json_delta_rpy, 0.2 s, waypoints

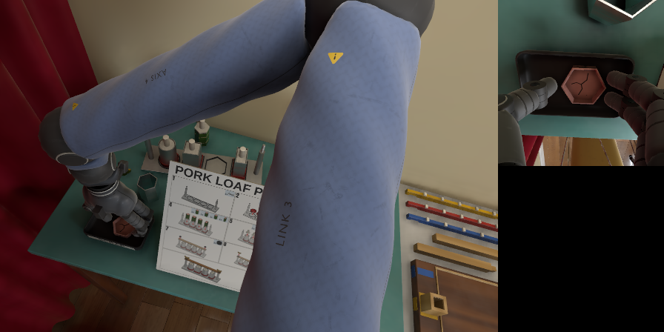R 550 74 855, 0 0 -100, -9 -100 0, 64, tips 0 -43 177, 15 43 178, -15 44 178. Base. Camera 285 -190 1608, 56 -2 -83, 16 -98 13

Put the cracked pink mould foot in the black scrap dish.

{"arm": {"position": {"x": 13.5, "y": 16.6, "z": 21.1}, "rotation": {"roll": 0.1, "pitch": 0.0, "yaw": -1.7}, "grip": 0.46, "thumb": {"thumb_x": 0.0, "thumb_y": -3.3, "thumb_z": 0.0}, "index": {"index_x": 0.0, "index_y": 3.5, "index_z": 0.0}, "middle": {"middle_x": 0.0, "middle_y": 1.5, "middle_z": 0.0}}}
